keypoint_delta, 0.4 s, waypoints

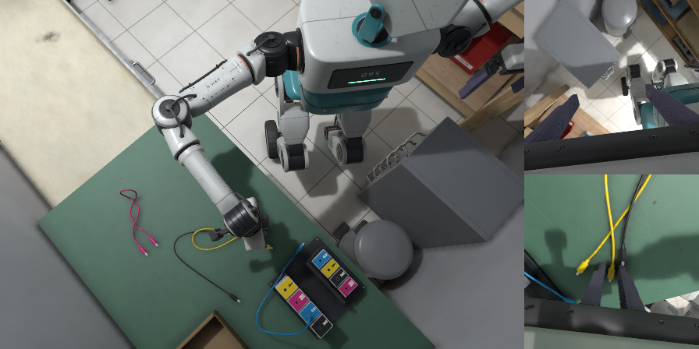R 1 1024 106, 18 98 4, -20 0 98, 23. L 582 792 432, 0 100 0, -99 0 -13, 128. Base. Camera 1038, 0 97 25, 100 0 0

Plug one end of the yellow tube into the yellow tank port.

R499502500496500521505500476 L500500500 B500500500
